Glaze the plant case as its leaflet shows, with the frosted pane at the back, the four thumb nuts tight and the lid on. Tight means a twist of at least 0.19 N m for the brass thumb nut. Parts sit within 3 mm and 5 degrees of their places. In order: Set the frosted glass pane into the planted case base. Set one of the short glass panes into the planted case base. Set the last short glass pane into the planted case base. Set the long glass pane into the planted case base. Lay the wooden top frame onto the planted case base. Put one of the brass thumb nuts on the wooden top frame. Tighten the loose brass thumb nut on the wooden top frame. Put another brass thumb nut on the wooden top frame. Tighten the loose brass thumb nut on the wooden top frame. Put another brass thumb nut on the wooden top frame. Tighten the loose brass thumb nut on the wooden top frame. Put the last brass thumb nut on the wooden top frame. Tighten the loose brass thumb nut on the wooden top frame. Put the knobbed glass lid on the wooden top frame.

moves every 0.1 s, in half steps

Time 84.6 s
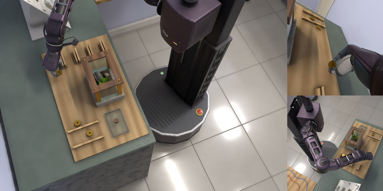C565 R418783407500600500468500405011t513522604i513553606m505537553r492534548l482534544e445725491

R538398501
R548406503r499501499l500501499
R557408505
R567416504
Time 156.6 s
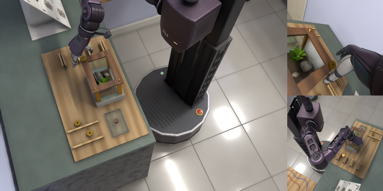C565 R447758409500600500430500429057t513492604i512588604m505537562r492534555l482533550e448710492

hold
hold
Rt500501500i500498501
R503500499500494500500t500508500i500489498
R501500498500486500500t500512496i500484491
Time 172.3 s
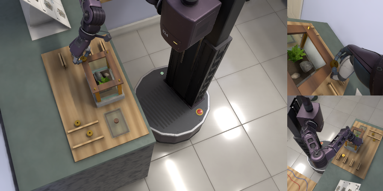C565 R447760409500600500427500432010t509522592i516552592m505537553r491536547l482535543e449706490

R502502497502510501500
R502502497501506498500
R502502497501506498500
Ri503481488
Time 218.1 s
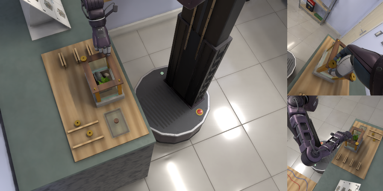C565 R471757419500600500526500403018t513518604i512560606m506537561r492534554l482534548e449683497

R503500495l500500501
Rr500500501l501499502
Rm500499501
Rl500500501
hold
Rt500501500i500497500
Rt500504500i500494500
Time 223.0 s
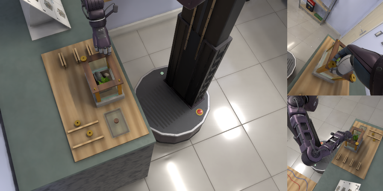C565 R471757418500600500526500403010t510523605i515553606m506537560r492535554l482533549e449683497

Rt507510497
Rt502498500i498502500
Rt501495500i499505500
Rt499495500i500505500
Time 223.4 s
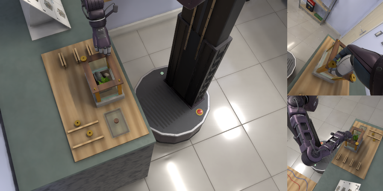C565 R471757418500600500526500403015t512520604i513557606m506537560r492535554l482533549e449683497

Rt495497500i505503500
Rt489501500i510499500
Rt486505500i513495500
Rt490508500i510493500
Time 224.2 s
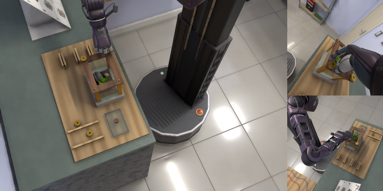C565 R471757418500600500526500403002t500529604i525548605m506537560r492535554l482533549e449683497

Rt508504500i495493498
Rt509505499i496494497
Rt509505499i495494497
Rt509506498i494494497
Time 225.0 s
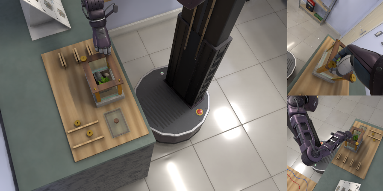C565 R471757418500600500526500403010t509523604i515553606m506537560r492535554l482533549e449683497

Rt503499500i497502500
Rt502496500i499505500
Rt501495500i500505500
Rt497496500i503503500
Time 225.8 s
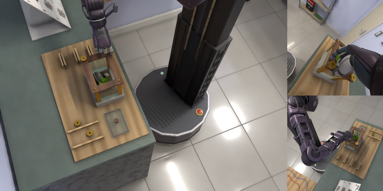C565 R471757418500600500526500403011t498522605i526554606m506537560r492535554l482533549e449683497

Rt502510500i500491499
Rt508511500i495489498
Rt509510499i494490497
Rt508505500i494493498
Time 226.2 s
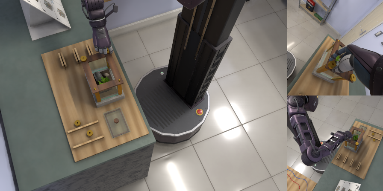C565 R471757418500600500526500403002t501528605i525548606m506537560r492535554l482533549e449683497

Rt508505499
Rt509505499i495494497
Rt510505498i495494497
Rt510506498i494493497
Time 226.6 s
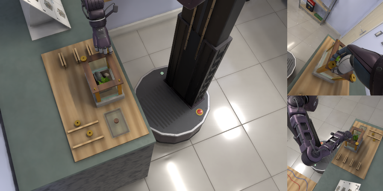C565 R471757418500600500526500403006t504525604i521551606m506537560r492535554l482533549e449683497

Rt511507498i494493497
Rt510508498i494492497
Rt509509497
hold
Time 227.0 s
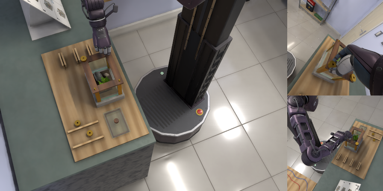C565 R471757418500600500526500403011t511522605i514554606m506537560r492535554l482533549e449683497

Rt502498500i498503500
Rt501495500i499505500
Rt499495500i501505500
Rt494498500i506502500
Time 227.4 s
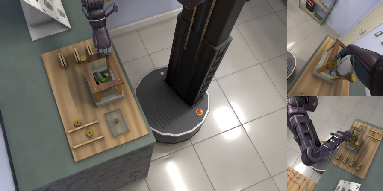C565 R471757418500600500526500403017t512518605i513558606m506537560r492535554l482533549e449683497

Rt488502500i511498500
Rt486506500i513494500
Rt491508500i509493500
Rt498509500i502492499
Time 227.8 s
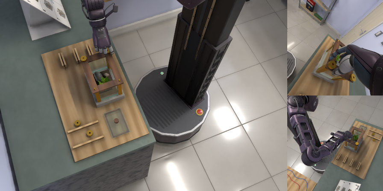C565 R471757418500600500526500403009t497523605i527552606m506537560r492535554l482533549e449683497

Rt506511499i496490498
Rt509511499i494489497
Rt509506500i495492498
Ri495493498
Rt508505499i494493497
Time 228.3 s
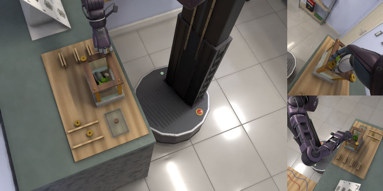C565 R471757418500600500526500403003t501528605i525549606m506537560r492535554l482533549e449683497

Rt509505498i494494497
Rt510505498i494493497
Rt511507498i494493497
Rt511508498i495492497
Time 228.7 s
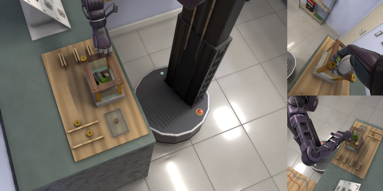C565 R471757418500600500526500403008t504524604i520552606m506537560r492535554l482533549e449683497

Ri496491497
Rt508510497i497491497
Rt504499500i497502500
Rt503496500i499505500
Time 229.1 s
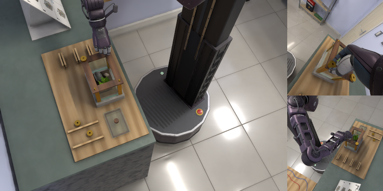C565 R471757418500600500526500403012t511522605i513554606m506537560r492535554l482533549e449683497

Rt501495500i500505500
Rt497497500i504503500
Rt490501500i509499500
Rt486505500i513495500
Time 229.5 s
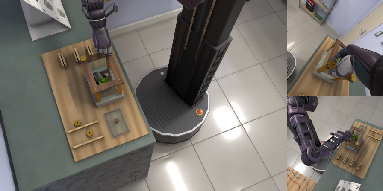C565 R471757418500600500526500403018t508518605i517559606m506537560r492535554l482533549e449683497

Rt487507500i511493500
Rt495508499i505492499
Rt504510499i498491498
Rt509511499i494489497
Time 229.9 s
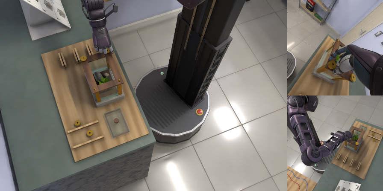C565 R471757418500600500526500403004t498527605i527550605m506537560r492535554l482533549e449683497

Rt509506500i494492498
Rt509505500
Ri495493498
Rt509506499i494493497
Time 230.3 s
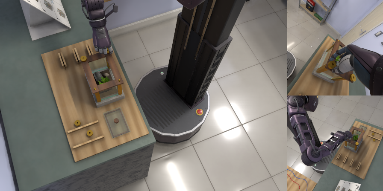C565 R471757418500600500526500403004t501527605i524550606m506537560r492535554l482533549e449683497

Rt510506498i494493497
Rt511506498i494493497
Rt511507498i494492497
Rt510508498
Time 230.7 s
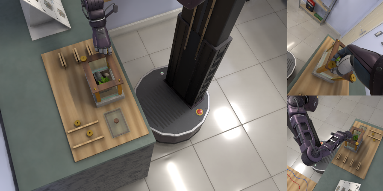C565 R471757418500600500526500403009t506523605i517553606m506537560r492535554l482533549e449683497

Rt509509497i497490497
Rt504499500i497501500
Rt503497500i498503500
Rt502495500i499505500
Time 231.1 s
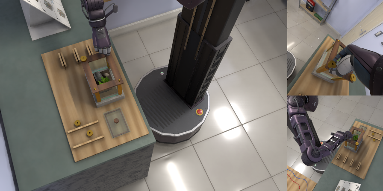C565 R471757418500600500526500403013t511521605i512556606m506537560r492535554l482533549e449683497

Rt499496500i502504500
Rt493499500i508501500
Rt487503500i512497500
Rt487507500i513493500
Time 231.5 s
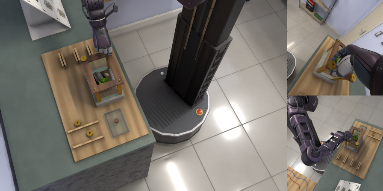C565 R471757418500600500526500403017t505518605i520558606m506537560r492535554l482533549e449683497

Rt492508500i507493500
Rt500509500i500491499
Rt507511499i495489497
Rt509511499i494489497
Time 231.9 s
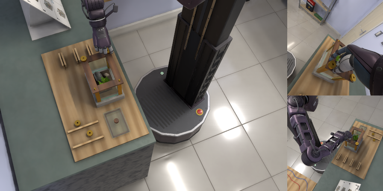C565 R471757418500600500526500403003t500528605i526549606m506537560r492535554l482533549e449683497

Rt509506500i495492498
Rt509505500i495493498
Rt509505499i494493497
Rt510505498i494493496
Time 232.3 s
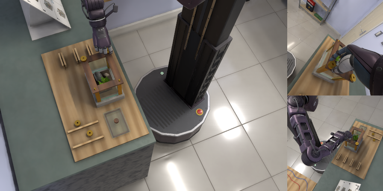C565 R471757418500600500526500403005t502526605i523551606m506537560r492535554l482533549e449683497

Rt510506498i493493497
Rt510507498i494492497
Rt510508497i495492497
Ri496491497
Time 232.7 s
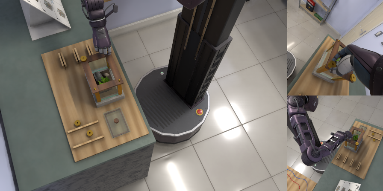C565 R471757418500600500526500403010t510523605i516554606m506537560r492535554l482533549e449683497

Rt507510497
Rt502498500i498502500
Rt500495500i499505500
Rt499495500i501505500
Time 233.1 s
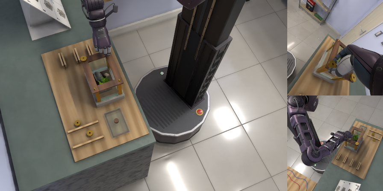C565 R471757418500600500526500403015t512520604i513557606m506537560r492535554l482533549e449683497

Rt495497500i505503500
Rt489501500i510499500
Rt486505500i513494500
Rt489508500i510492500
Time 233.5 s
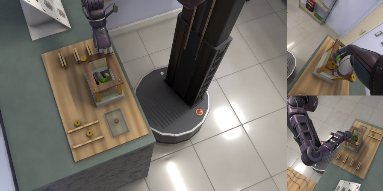C565 R471757418500600500526500403014t500520605i525555606m506537560r492535554l482533549e449683497

Rt497509500i504492499
Rt505510499i497491498
Rt509511499i494489497
Rt509506500i495492498
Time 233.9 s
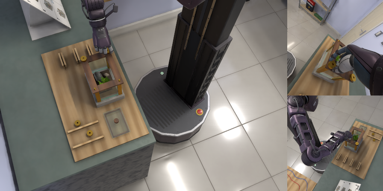C565 R471757418500600500526500403001t501529604i525548605m506537560r492535554l482533549e449683497

Ri495493498
Rt508504499i494494497
Rt509505498i494494497
Rt510505498i494494497
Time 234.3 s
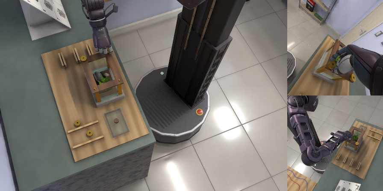C565 R471757418500600500526500403006t503526604i522551606m506537560r492535554l482533549e449683497

Rt510506498i494493497
Rt510507498i495493497
Ri495492497
Rt508510497
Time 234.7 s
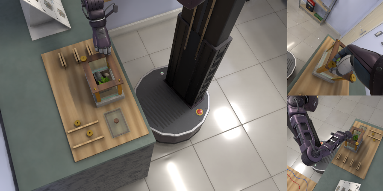C565 R471757418500600500526500403010t510523605i514553606m506537560r492535554l482533549e449683497

Rt503499500i497501500
Rt502496500i499504500
Rt501495500i500505500
Rt497496500i503504500
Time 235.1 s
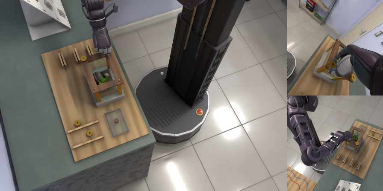C565 R471757418500600500526500403016t513519605i513558606m506537560r492535554l482533549e449683497

Rt491500500i508501500
Rt486504500i512496500
Rt487507500i512493500
Rt494508500i507493500
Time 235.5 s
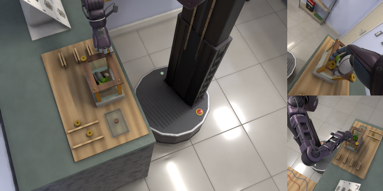C565 R471757418500600500526500403011t498522605i526554606m506537560r492535554l482533549e449683497

Rt502510499i499491499
Rt508511499i494489498
Rt508510499i493490497
Rt508505500i495493498
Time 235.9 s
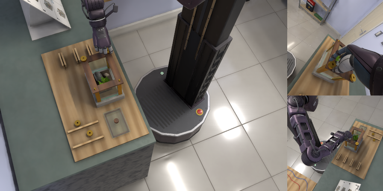C565 R471757418500600500526500403002t500528605i524549606m506537560r492535554l482533549e449683497

Rt508504500
Rt509505499i495494497
Rt510505499
Rt510506498i494493497
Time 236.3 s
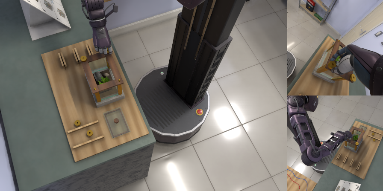C565 R471757418500600500526500403006t503525605i521551606m506537560r492535554l482533549e449683497

Rt511507498i495493497
Ri495492497
Rt509509497i496491497
Rt508510497
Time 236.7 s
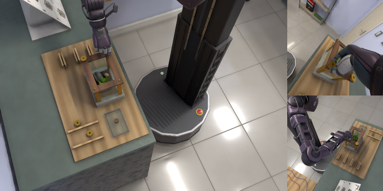C565 R471757418500600500526500403010t510522605i514554606m506537560r492535554l482533549e449683497

Rt503497500i498503500
Rt502495500i499505500
Rt499495500i501505500
Rt494498500i506502500
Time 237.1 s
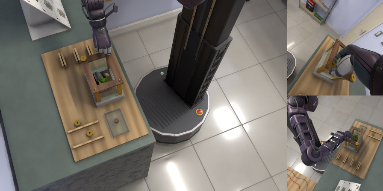C565 R471757418500600500526500403017t512518605i514558606m506537560r492535554l482533549e449683497

Rt488502500i511498500
Rt486506500i513494500
Rt491508500i509493500
Rt498509499i502492499
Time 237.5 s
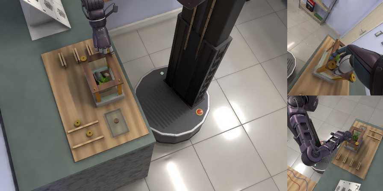C565 R471757418500600500526500403009t497523605i527552606m506537560r492535554l482533549e449683497

Rt506511499i496490498
Rt508511499i493489497
Rt509505500i495492498
Ri495493498
Rt509505499i495493497
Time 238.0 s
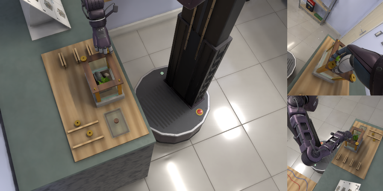C565 R471757418500600500526500403003t501528605i524549606m506537560r492535554l482533549e449683497

Rt509505499i494494497
Rt510506498i494493497
Rt511507498i494493497
Rt511508498i495492497
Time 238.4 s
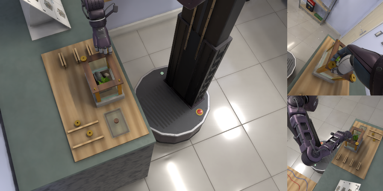C565 R471757418500600500526500403008t505524605i519552606m506537560r492535554l482533549e449683497

Ri495491497
Rt508510497
Rt504499500i498502500
Rt502496500i499504500
